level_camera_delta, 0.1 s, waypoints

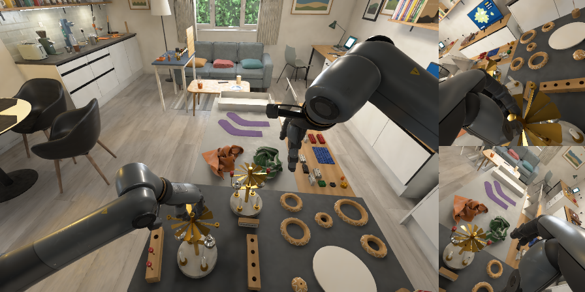R 174 307 378, 0 100 0, 17 0 98, 96, tips 17 -13 122, 29 106 123, 6 107 125, -18 107 121. L -81 515 329, 2 100 1, -84 2 -54, 7, tips 17 -35 123, 25 -58 124, 6 -58 125, -14 -43 56. Base. Camera 792, 0 62 79, 100 0 0

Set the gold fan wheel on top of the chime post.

R500500500 L498512498505507498493t504469486i499516493m500518490r500500500 B500500500
